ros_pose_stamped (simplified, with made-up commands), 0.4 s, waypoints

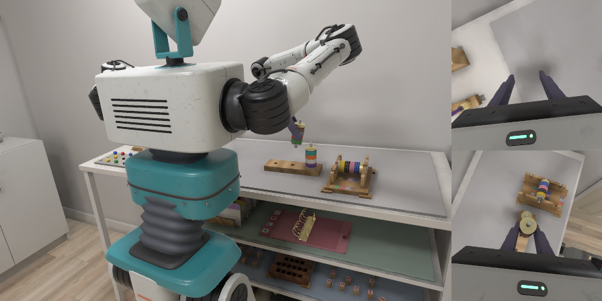R 480 -158 150, 13 -42 -90, -97 -25 -2, 37. L 539 244 97, 26 -5 -97, -18 -98 0, 68. Base. Camera -515 -503 476, 79 52 -33, 52 -85 -9
right_pose: {position: {x: 0.4802, y: -0.1575, z: 0.1500}, orientation: {x: 0.769, y: -0.597, z: 0.184, w: 0.132}}
right_gripper: {position: 0.0371}
left_pose: {position: {x: 0.5388, y: 0.2440, z: 0.0974}, orientation: {x: 0.987, y: -0.088, z: 0.131, w: 0.014}}
left_gripper: {position: 0.0685}
base: {forward: 0.0000, left: 0.0000, turn_left: 0.000}

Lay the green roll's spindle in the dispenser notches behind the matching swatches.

right_pose: {position: {x: 0.4569, y: -0.2183, z: 0.1608}, orientation: {x: 0.771, y: -0.637, z: 0.016, w: -0.009}}
right_gripper: {position: 0.0333}
left_pose: {position: {x: 0.5390, y: 0.2438, z: 0.0977}, orientation: {x: 0.987, y: -0.088, z: 0.131, w: 0.013}}
